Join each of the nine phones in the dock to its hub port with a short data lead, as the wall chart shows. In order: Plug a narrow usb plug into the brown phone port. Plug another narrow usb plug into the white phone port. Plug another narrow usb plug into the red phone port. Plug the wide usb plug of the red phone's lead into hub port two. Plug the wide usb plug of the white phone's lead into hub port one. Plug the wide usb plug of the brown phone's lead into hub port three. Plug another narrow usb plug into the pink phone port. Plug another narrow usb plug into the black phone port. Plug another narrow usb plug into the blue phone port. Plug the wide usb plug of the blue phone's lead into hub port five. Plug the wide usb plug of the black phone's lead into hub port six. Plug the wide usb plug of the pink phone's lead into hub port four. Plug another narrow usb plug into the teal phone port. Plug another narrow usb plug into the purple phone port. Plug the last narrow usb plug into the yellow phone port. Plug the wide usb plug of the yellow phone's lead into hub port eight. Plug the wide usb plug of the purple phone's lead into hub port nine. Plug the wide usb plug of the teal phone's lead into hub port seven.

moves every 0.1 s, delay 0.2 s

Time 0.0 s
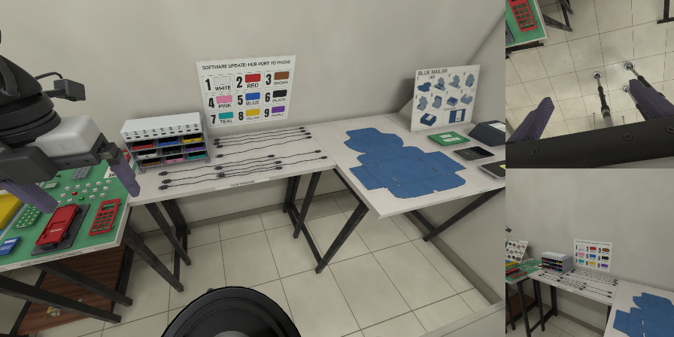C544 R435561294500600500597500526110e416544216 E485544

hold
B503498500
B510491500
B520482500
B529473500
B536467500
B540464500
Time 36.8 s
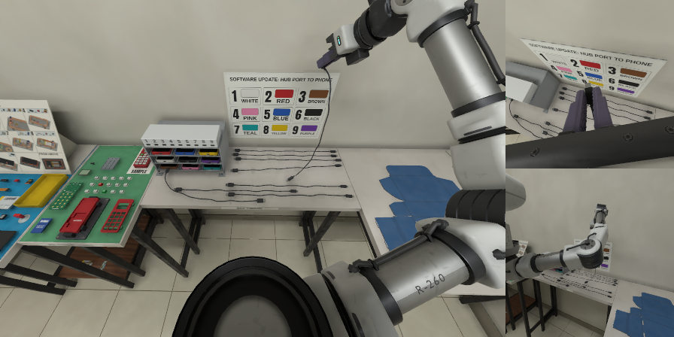C549 R545549389465569564587500549011e581557277 E500549

R455519490496468495500
R447527489496468493500
R443529490496471493500e484507530
R438524492497478494500e484503526
R435518495498486495500e483500525
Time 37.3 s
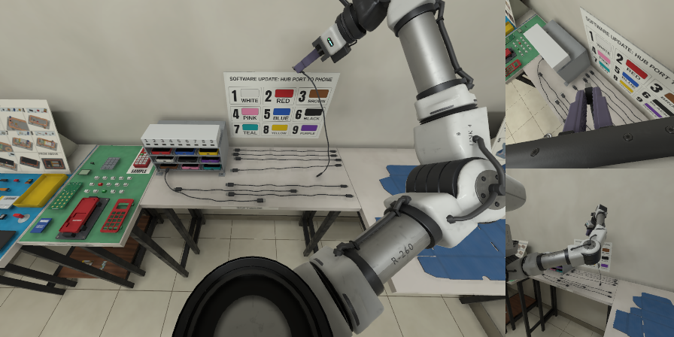C549 R526553385443575533549499587011e575560292 E500549

R433513498498494496500e482497523
R433511500e481494522
R434513500499502498500e481494520
R435517498500504498500e482495518
R438525494499508498500e485497515
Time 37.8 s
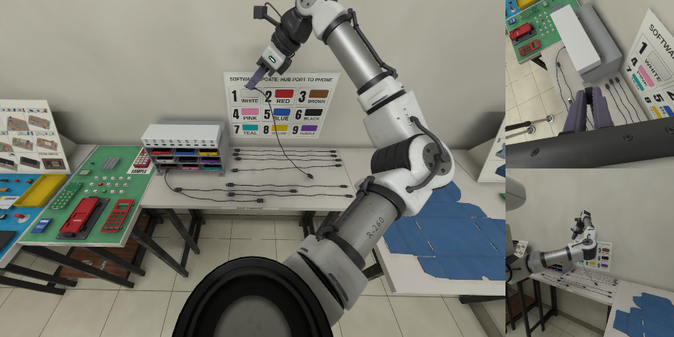C549 R492563382443581516527500596011e566560304 E500549

R443533491499511498500e488497511
R447539489499514498500e489495509
R450543488499516498500e486493510
R452544487499516498500e481491513
R452545487499516498500
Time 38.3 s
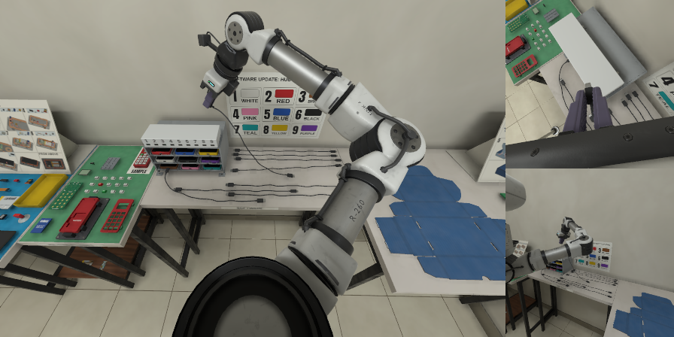C549 R460578379450584523541500591011e558557312 E500549

R452545487498518498500
R452546488498520498500
R453546490499523499500
R455547492500527499500e445495525
R457547494500530500500e437500525
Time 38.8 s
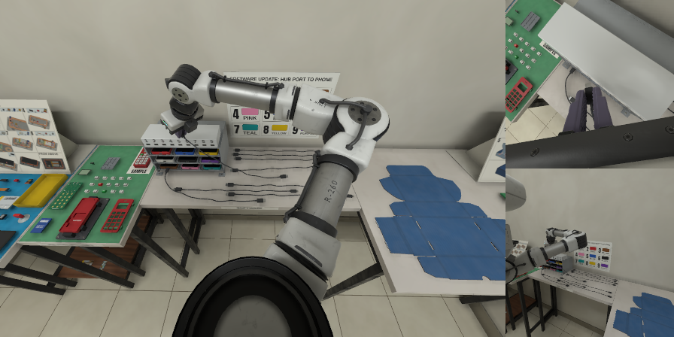C549 R435601372463586535568500574011e543553322 E500549

R461545496501532500500
R468540498501530500500
R474536501501526500500
R481531505501522500500e456518508
R487528507500518500500e464515504
